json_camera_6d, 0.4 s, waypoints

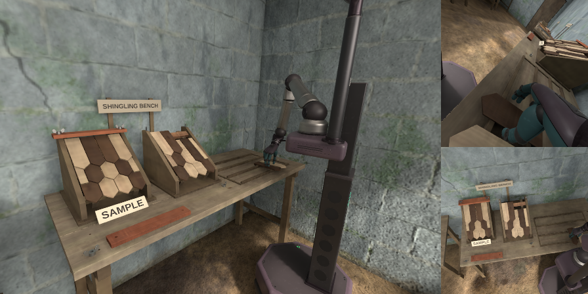R 348 115 1471, -4 97 24, -71 14 -69, 63, tips 15 8 124, 23 86 125, 6 86 125, -10 40 66, -22 39 60. Base. Camera 1264, 4 -97 -25
{"arm": {"position": [0.348, 0.115, 1.471], "rotation": [0.703, 0.202, -0.682, -0.710, 0.145, -0.689], "gripper": 0.063, "thumb": [0.015, 0.008, 0.124], "index": [0.023, 0.086, 0.125], "middle": [0.006, 0.086, 0.125], "ring": [-0.010, 0.040, 0.066], "little": [-0.022, 0.039, 0.060]}, "base": [0.000, 0.000, 0.000]}

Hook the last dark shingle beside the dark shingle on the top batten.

{"arm": {"position": [0.346, 0.115, 1.469], "rotation": [0.703, 0.201, -0.682, -0.710, 0.145, -0.689], "gripper": 0.063, "thumb": [0.015, 0.007, 0.124], "index": [0.023, 0.086, 0.125], "middle": [0.006, 0.086, 0.126], "ring": [-0.010, 0.040, 0.066], "little": [-0.021, 0.039, 0.060]}, "base": [0.000, 0.000, 0.000]}
